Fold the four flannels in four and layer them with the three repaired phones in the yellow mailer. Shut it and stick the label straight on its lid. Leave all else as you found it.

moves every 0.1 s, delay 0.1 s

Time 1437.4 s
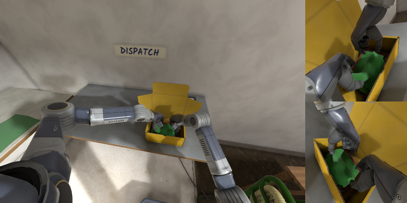C543 R534647349490599499463497593023t515521624i515573625m506544574r490540566l479539560e572629258 L511647352508600497436503423033t515486624i515420626m507457574r490459566l479461559e417576311 E510542

R502487498 L499488499
R502487499 L499487499
R502487499 L499487499
R502488499 L499488500e499491501
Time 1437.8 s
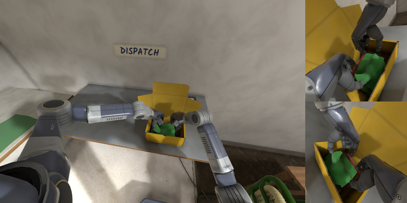C543 R535641348490599499463497593023t515521624i515573625m506544574r490540566l479539560e573627261 L510641352508600497436503423033t515486624i515419626m507457574r491460566l479461559e415573311 E510542

R503489499 L499490500e499491501
R503492498 L499492500e500494501
R501495498 L500494499
R500497499 L500497499
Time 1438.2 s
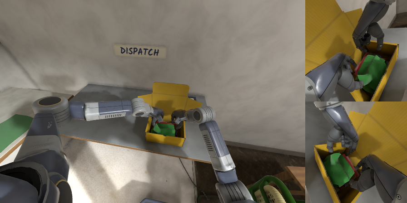C543 R536637348490599499463497593023t515521624i515573625m506544574r490540566l479539560e573626262 L510637353508600497436503423033t515486624i515419626m507457574r491460566l479461559e415570311 E510542

hold
L500500499
Lt500498500i500501500
Rt500504500i500496500 L499497499500499499500t500494500i500505500
L497493499
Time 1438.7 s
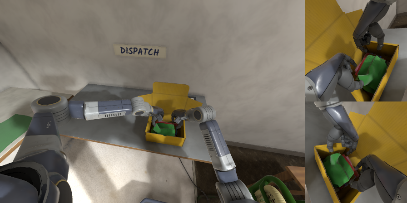C543 R536636348490599499463497593023t515521624i515573625m506544574r490540566l479539560e573626262 L510636353508600497436503423032t515486624i515420626m507457574r491460566l479461559e415570311 E510542

Rt500504500 L495488499500498498500t500499500i500502500
Rt500504500i500496500 L494483499499497497500t500495499i500505499r500500499
L492480499499496497500t500501500i500501500r499500500
Rt500503500i500496500 L490477500499495497500t500496500i500506499m500500499r500500499e489488494
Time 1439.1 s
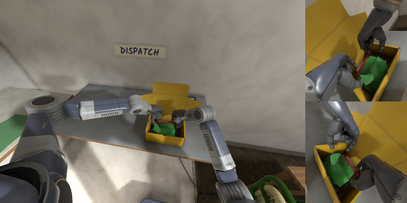C543 R536636348490599499463497593015t515526624i515569625m506544574r490540566l479539560e573626262 L508630353512599497440505420024t515480624i515425625m507457574r491460566l479461559e411568309 E510542

Rt500500501i500499500 L488477501498495496500t500501500i500501500m499500500r499500500
Rt500504499i500495499m500500499r500500499l500500499 L486478501498495495500i500499500
Rt500501500i500498500m500499500r499500500l500500499 L485480501498494494500t500501500i500498500m500500501
Rt500504499i500496500 L484482502498492494500
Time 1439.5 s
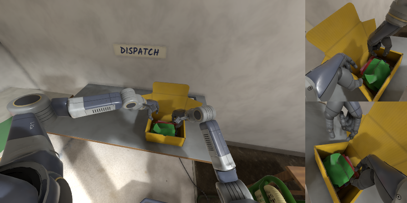C543 R536636348490599499463497593012t515528624i515566625m506544574r490540566l479539560e573626263 L503622353518598496445506416023t515480624i515427625m506457574r490460566l479461559e406564305 E510542

R499500499500501499500t500498501i500502501m500500501r500500501l500500501 L483483503498491493500r501500500
R496500499t500504499i500497499m500501500r500501500l501500500 L482483504498492493500e484498485
R492499500499502498500t500499500i500501500e501496505 L482484505498492493500e486498486
R488500500499503497500 L481485506498492493500e487500486
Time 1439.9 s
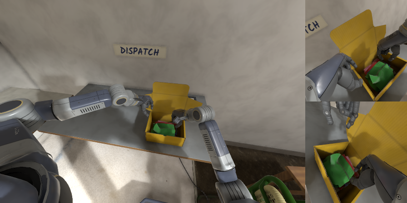C543 R534637348491600499464498593008t515530624i515564625m507544574r490540566l479539559e573626263 L495614356530595496459509409024t515481624i515426625m506457574r490460566l479461560e397564297 E510542

R486500500499503497500 L481487506498491493500
R484499500498503497500 L481487507498491493500
R483500500498503496500 L481489507498492493500
R483500500498504496500 L482490508498492493500
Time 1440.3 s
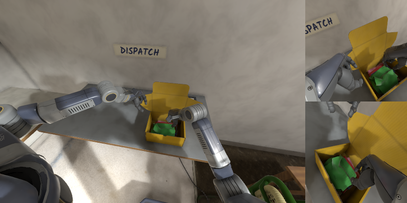C543 R528636349496600496468502595010t515529624i515565625m507544574r490541566l479539559e571624268 L486607359541591497472510404024t515481624i515426625m506457574r491460566l479461560e392565290 E510542

R483500500498504496500 L484492508498492493500
R483500500498504496500 L485494508498491493500e495505491
R484500500498503496500 L486497508497491493500e495503492
R484500500498503496500 L487499508498492493500
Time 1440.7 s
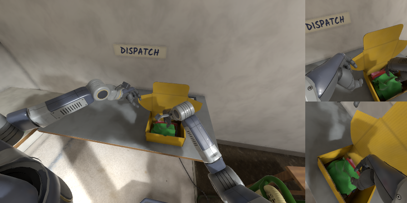C543 R521637349501600494474506596010t515529624i515565625m507544574r490541566l479539559e568622272 L480605362549587500484509402024t515481624i515426625m506457574r491460566l479461560e389568287 E510542

R483500500498504497500 L489500510498492493500
R483499501499504497500 L491499512498491493500
R484500500499503496500 L492499514498491493500
R484500500498503496500 L493499516498492493500
